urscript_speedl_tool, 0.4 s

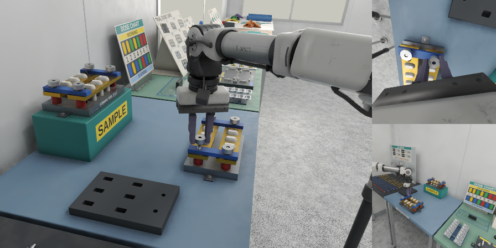R 46 338 626, 0 100 -1, -99 0 -17, 25. Base. Camera 429, 2 44 90, 100 -4 0

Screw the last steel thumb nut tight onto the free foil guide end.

speedl(in_tool([0.000, 0.001, 0.023, 0.00, 0.00, 0.00]), a=5)
rq_move(254)
set_base([0.000, 0.000, 0.000])
